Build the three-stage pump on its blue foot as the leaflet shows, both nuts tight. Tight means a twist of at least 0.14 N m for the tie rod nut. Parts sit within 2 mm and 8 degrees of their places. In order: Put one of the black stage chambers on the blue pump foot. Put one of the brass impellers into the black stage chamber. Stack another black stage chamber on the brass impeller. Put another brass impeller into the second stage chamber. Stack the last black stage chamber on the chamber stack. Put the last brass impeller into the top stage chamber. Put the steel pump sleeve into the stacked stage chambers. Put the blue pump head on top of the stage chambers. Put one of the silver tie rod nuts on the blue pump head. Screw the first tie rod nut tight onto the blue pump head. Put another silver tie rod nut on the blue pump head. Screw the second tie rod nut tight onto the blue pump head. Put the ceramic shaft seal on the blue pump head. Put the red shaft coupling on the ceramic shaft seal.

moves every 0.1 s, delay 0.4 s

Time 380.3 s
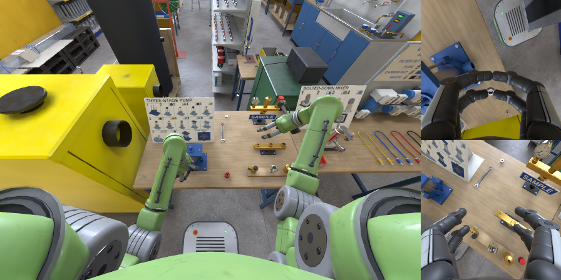C554 R570628358471587541582500558085t519449647i518551647m482551647r482450647e560604268 L469666318500600501457500410000t518508630i518495630m482488631r482512631e451621245 E500555

L526488534501505500500
L520493526502504499500
L512498517502503499500
L505501507
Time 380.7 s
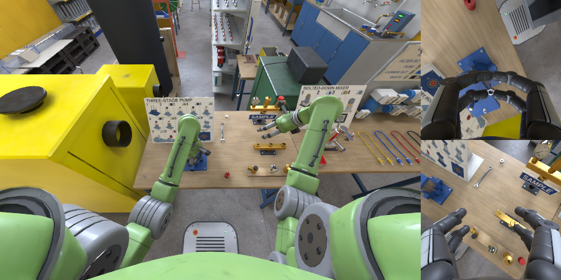C554 R570628358471587541582500558085t519449647i518551647m482551647r482450647e560604268 L481658336499600500449500414000t518508630i518495630m482488631r482512631e457616263 E500555

L501500501
hold
hold
hold
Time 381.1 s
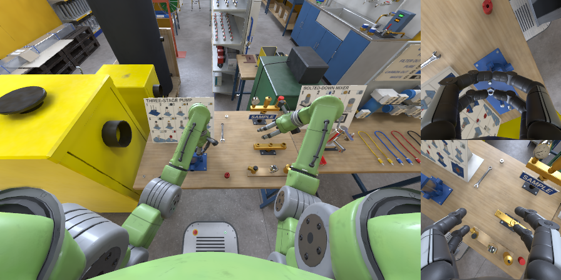C554 R570628358471587541582500558085t519449647i518551647m482551647r482450647e560604268 L489656347499600501444500417000t518508630i518495630m482488631r482512631e463612276 E500555

hold
hold
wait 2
L499500498
hold
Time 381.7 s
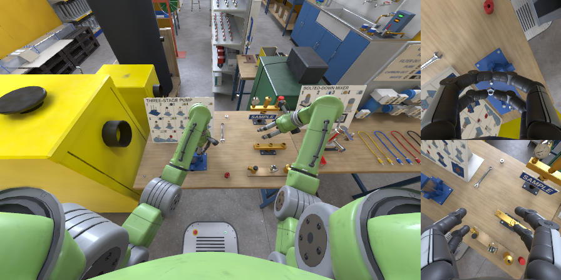C554 R570628358471587541582500558085t519449647i518551647m482551647r482450647e560604268 L489656347499600501444501417000t518508630i518495630m482488631r482512631e463613276 E500555

hold
L499499499
hold
hold
Lt500498499
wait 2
Re500499501 L500504498498500499500e500504503
L500509497497500498500
L500509498
L500506499
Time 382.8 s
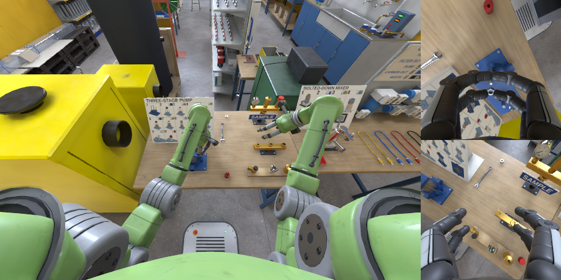C554 R570628358471587541582500558085t519449647i518551647m482551647r482450647e560604268 L489656347500600501444501417000t518508630i518495630m482488631r482512631e463613276 E500555

L500505499
L499505499
hold
L499500499
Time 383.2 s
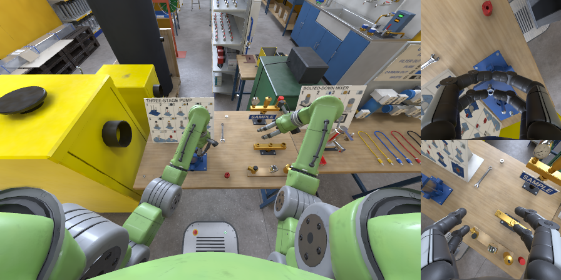C554 R570628358471587541582500558085t519449647i518551647m482551647r482450647e560604268 L489660346501600498444499417000t518508630i518495630m482488631r482512631e463615276 E500555

Lt500499499
hold
L499500499500499499500
L500500500500492499500
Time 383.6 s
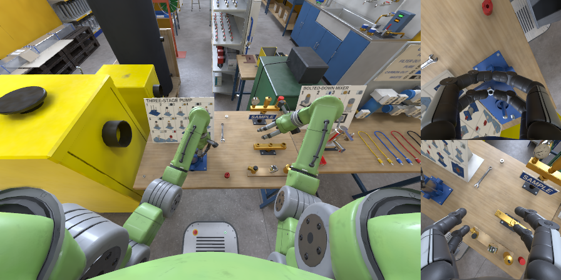C554 R570628358471587541582500558085t519449647i518551647m482551647r482450647e560604268 L489661346501600498444499417000t518508630i518495630m482488630r482512630e463616276 E500555

L500500501500483500500
L501499503500475500500
L501500504500470500500
L499499503500469500500
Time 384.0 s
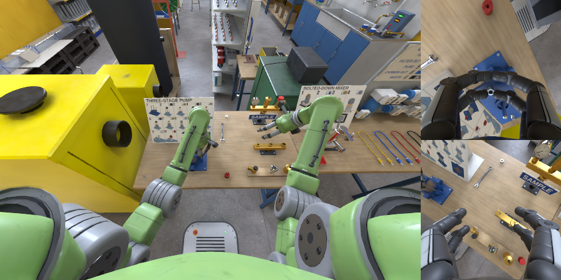C554 R570628358471587541582500558085t519449647i518551647m482551647r482450647e560604268 L489661346501600499444500417000t518508630i518495630m482488630r482512630e463616276 E500555

L498499502500472500500
L498499501500483500500
hold
Lt500498499
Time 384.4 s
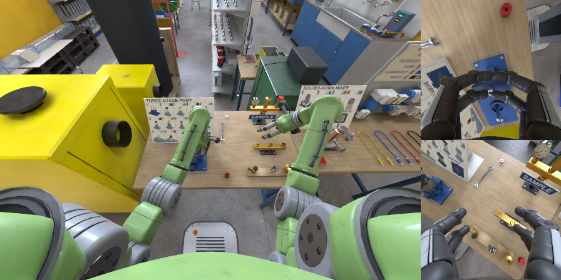C554 R570628358471587541582500558085t519449647i518551647m482551647r482450647e560604268 L490662348502600499470500405000t518508630i518495630m482489631r482509629e463613277 E500555

hold
L500500499
Lt500501499i500499499m500498500r500502500
Lt500506500i500492500m500495501r500505501
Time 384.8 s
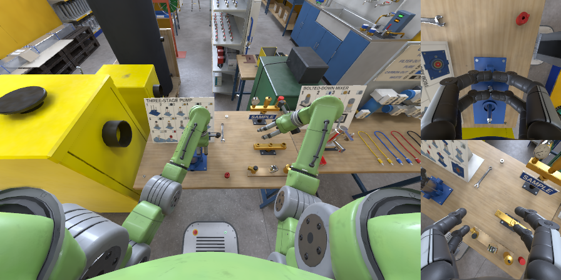C554 R570628358471587541582500558085t519449647i518551647m482551647r482450647e560604268 L490662349502600499502499400000t518508630i518495630m482492629r482509629e463612278 E500555

Lt500509501i500488500m500493502r500507502
Lt500507501m500494502
Lm500496501
hold
Lr500501500
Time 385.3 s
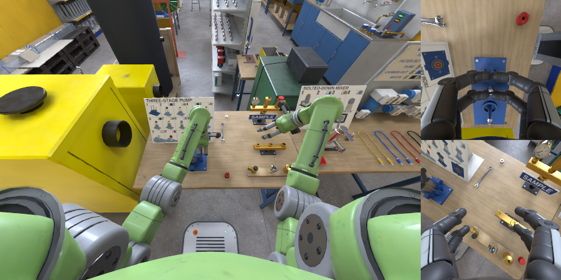C554 R570628358471587541582500558085t519449647i518551647m482551647r482450647e560604268 L490662349502600499501499400003t518512630i518492630m482489629r482511629e463612278 E500555

Lt500499500i500501500
Li500501500
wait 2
L499502503501500501500
L497504506501500502500
L490503504
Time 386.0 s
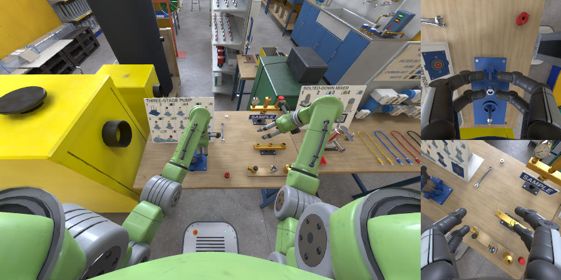C554 R570628358471587541582500558085t519449647i518551647m482551647r482450647e560604268 L490662349502600499501499400016t518516631i518484630m482484631r482516631e463612278 E500555

L483501500
L487501491r500497499
Re500499501 L496500484e497506487
L507499487e502503493
L516499494e506499502
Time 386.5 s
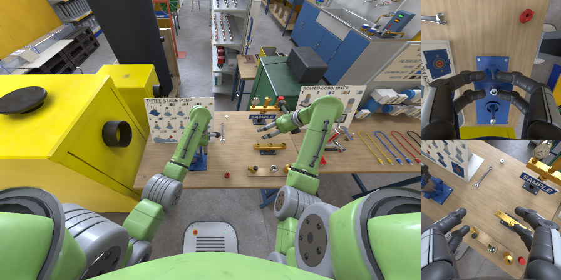C554 R570628358471587541582500558085t519449647i518551647m482551647r482450647e559604268 L488663351500600500501500400015t518516631i518484630m482484631r482518631e463612279 E500555

L521500498e509497506
L525501500e510498507
L518501506m500506498e509497512
Re500500501 L506499513m500505498e505498515
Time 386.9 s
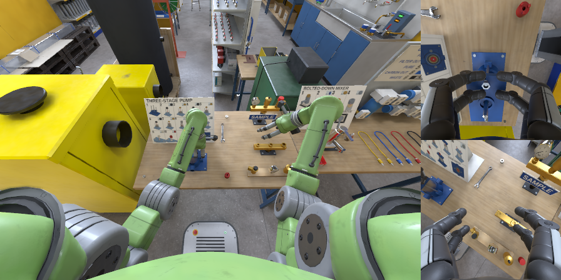C554 R570628358471587541582500558085t519449647i518551647m482551647r482450647e560604267 L487663347501600500501500400015t518516631i518484630m482484631r482516630e462614274 E500555

L492499510m500502499
L482499503
L477499499m500499500
L477499498
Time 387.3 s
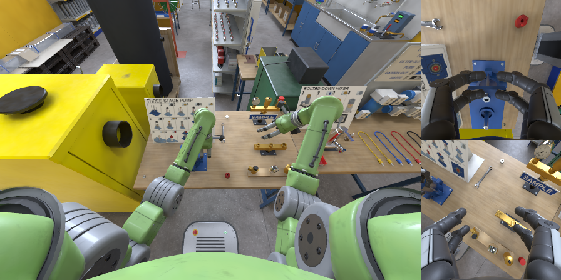C554 R570628358471587541582500558085t519449647i518551647m482551647r482450647e560604267 L494663348500600500501500400015t518516631i518484630m482483631r482516630e465613277 E500555

L485500492
L496500485r500499500
L508500487
L517499494
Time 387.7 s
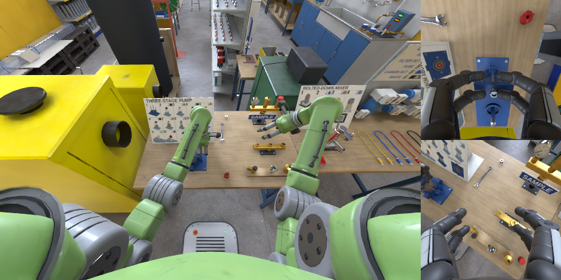C554 R570628358471587541582500558085t519449647i518551647m482551647r482450647e559604268 L488663351500600500502500400015t518516631i518484630m482485630r482519631e463613279 E500555

L521499498
L525500500
L517501506m500506498
R502500498 L506500513m500505499
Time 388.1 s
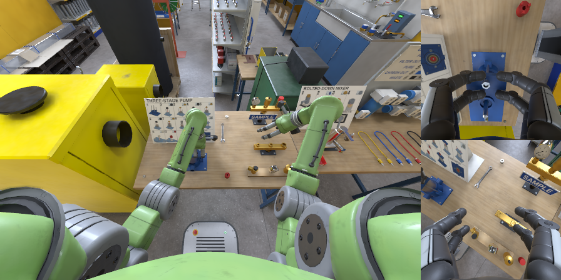C554 R570628358471587541582500558085t519449647i518551647m482551647r482450647e560604268 L487663347501600500501500400015t518516631i518484630m482484630r482516630e462614274 E500555

L492499511m500502500
L481499504
L476499499m500499500
L477500497
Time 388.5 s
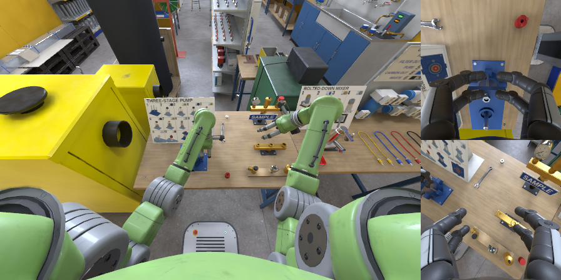C554 R570628358471587541582500558085t519449647i518551647m482551647r482450647e560604267 L494664347500600500501500400015t518516631i518484630m482482631r482516631e466613277 E500555

L485500491
L496500485
L509500487
L518499494
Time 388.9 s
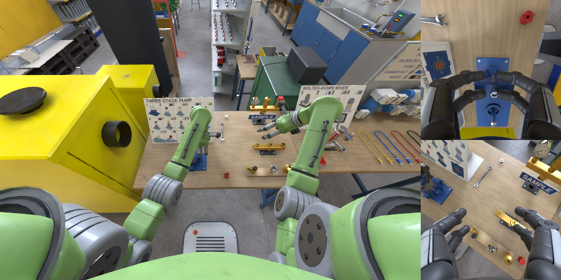C554 R570628358471587541582500558085t519449647i518551647m482551647r482450647e559604268 L488663351500600500502500400015t518516631i518484630m482485630r482519632e463613279 E500555

Re500499501 L521499498e509501506
L526499501
L526499508
L517500513m500505499
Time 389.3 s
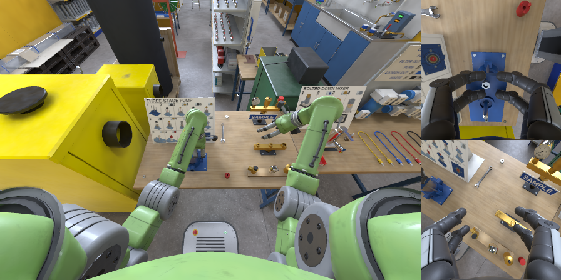C554 R570628358471587541582500558085t519449647i518551647m482551647r482450647e560604268 L487664347501600500501500400015t518516631i518484630m482484630r482516631e462614274 E500555

L499499510
L483499503m500501500
L474499499
L474499497
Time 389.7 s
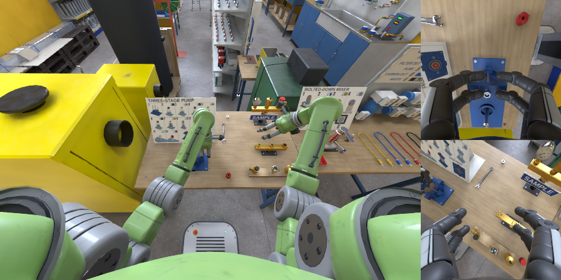C554 R571628358472587541582499558085t519449647i518551647m482551647r482450647e562604267 L495664348501600500502500400015t518516631i518484630m482482631r482516631e468614278 E500555

L482500491
L497500485
L511500488
L519500494
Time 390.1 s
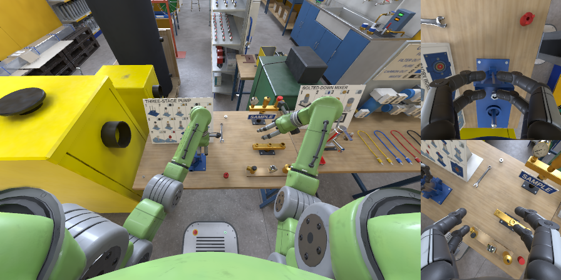C554 R569628358471587541582500558085t519449647i518551647m482551647r482450647e558604267 L488664351500600500501500400015t518516631i518484630m482484630r482520632e462614279 E500555

L521499498
L526499500
L522501506
L508500513m500505499
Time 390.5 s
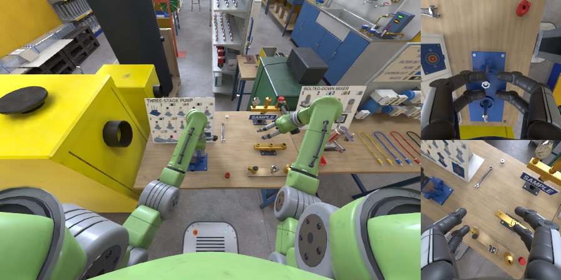C554 R570628358471587541582500558085t519449647i518551647m482551647r482450647e560604268 L487664347501600500501500400015t518516631i518484630m482484630r482516631e462614275 E500555

L493499510m500502500
L482499503
L476500499m500499500
L476500497
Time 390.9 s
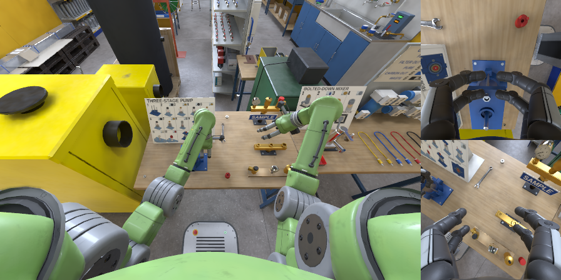C554 R570628358472587541582500558085t519449647i518551647m482551647r482450647e561604267 L494664347501600500502500400015t518516631i518484630m482482631r482516631e466613277 E500555

L485499491
L497500485
L509500488e502503494
L517499495e506501502
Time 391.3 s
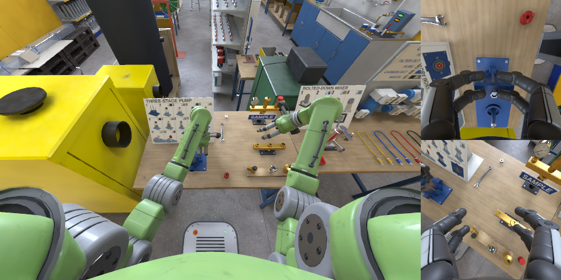C554 R570628358471587541582500558085t519449647i518551647m482551647r482450647e559604267 L488664351500600500501500400015t518516631i518484630m482485631r482519632e462613279 E500555

L521499498e509499506
L524500500m500502499
L515501506m500506498
L504499513
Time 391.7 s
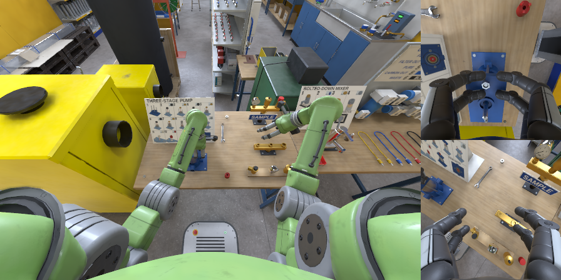C554 R570628358471587541582500558085t519449647i518551647m482551647r482450647e560604268 L487664347500600500501500400015t518516631i518484630m482484631r482516631e462614275 E500555

L492499510
L482499503m500501500
L477500499m500499500
L477500497m500499500
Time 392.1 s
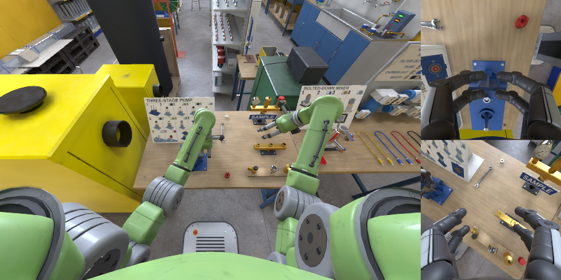C554 R570628358471587541582500558085t519449647i518551647m482551647r482450647e560604267 L494664348500600500501500400015t518516631i518484630m482483631r482516631e465613277 E500555

L485499491
L496500485
L510500488
L518499495
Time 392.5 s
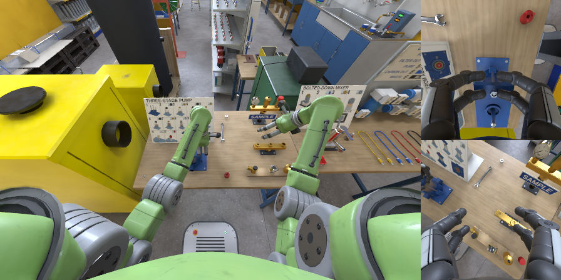C554 R570628358471587541582500558085t519449647i518551647m482551647r482450647e559604268 L488664351500600500501500400015t518516631i518484630m482485630r482519632e463613279 E500555

L514499503
L509500507m500504499
L509500508m500505499
L511499508m500502500
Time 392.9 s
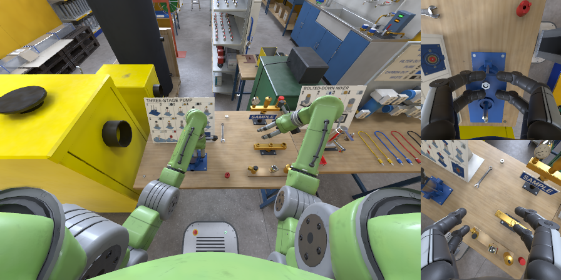C554 R570628358471587541582500558085t519449647i518551647m482551647r482450647e560604268 L487664347500600500501500400015t518516631i518484630m482484630r482516631e462614274 E500555

L500499505
L486499501
L485500495
L489500491
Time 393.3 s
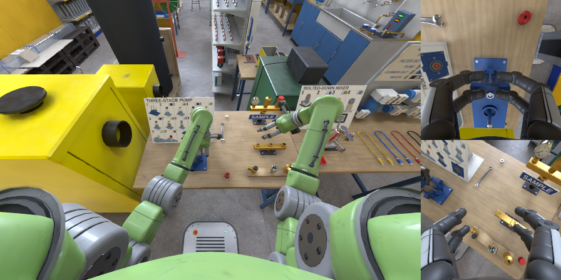C554 R570628358471587541582500558085t519449647i518551647m482551647r482450647e560604268 L491664349500600500501500400015t518516631i518484630m482483631r482516631e464612278 E500555

L488500493
L486499497
L490500499
Re500499501 L496500499e500504501
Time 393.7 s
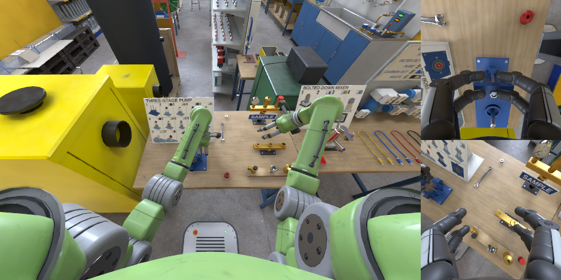C554 R570628358471587541582500558085t519449647i518551647m482551647r482450647e559604268 L489664350500600500501500400015t518516631i518484630m482484631r482518631e463612278 E500555

hold
hold
hold
hold
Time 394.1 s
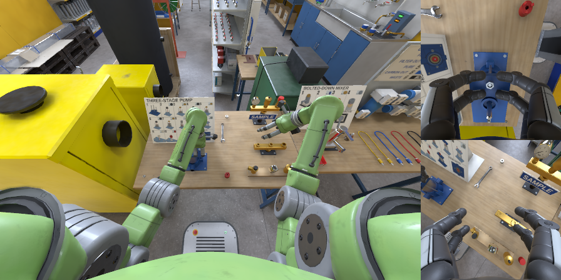C554 R570628358471587541582500558085t519449647i518551647m482551647r482450647e560604268 L486664349501600500501500400015t518516631i518484630m482484631r482516631e462613276 E500555

hold
hold
hold
hold
hold
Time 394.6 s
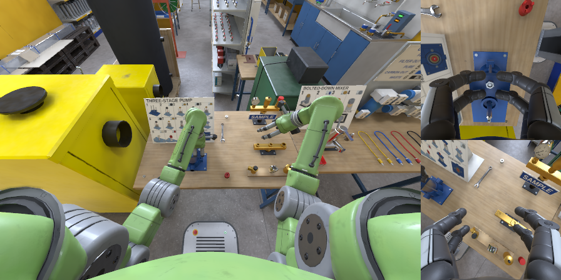C554 R570628358471587541582500558085t519449647i518551647m482551647r482450647e560604268 L485664349500600500501500400015t518516631i518484630m482484631r482516631e461614276 E500555

hold
L500499495
L501498492
L508499493
L516499497
L520500499500500501500
L526499500
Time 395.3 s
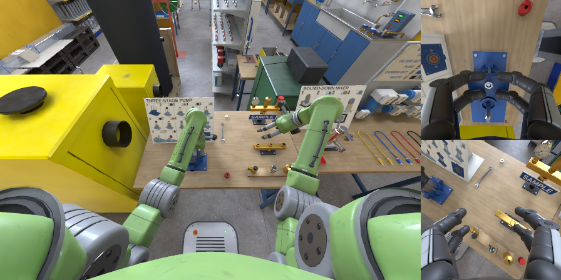C554 R570628358471587541582500558085t519449647i518551647m482551647r482450647e560604267 L485664348500600500501500400015t518516631i518484630m482484631r482516631e461614276 E500555

L518500506m500505498
L506499513m500504498
L492499510m500501499
L481500503
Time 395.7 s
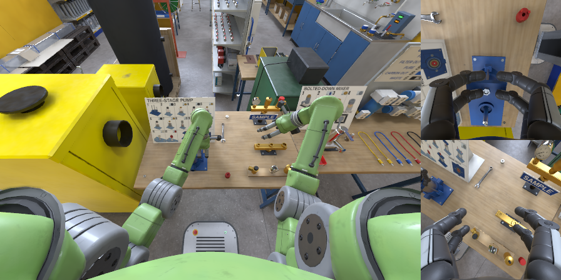C554 R570628358472587541582500558085t519449647i518551647m482551647r482450647e561604268 L491664347500600500502500400015t518516631i518484630m482480632r482516631e465614276 E500555

L476499499
L476499497
L485500492
L497500485
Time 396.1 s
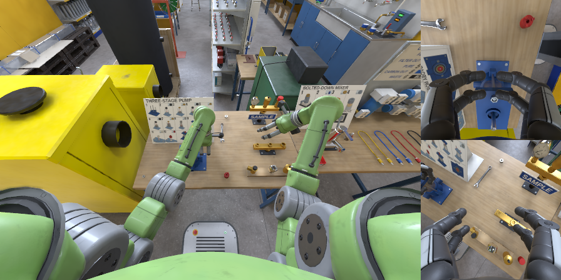C554 R570628358471587541582500558085t519449647i518551647m482551647r482450647e559604267 L491664351499600500501500400015t518516631i518484630m482485630r482516631e464612280 E500555

L509500487
L517499494
L521499498
L525499500m500501500
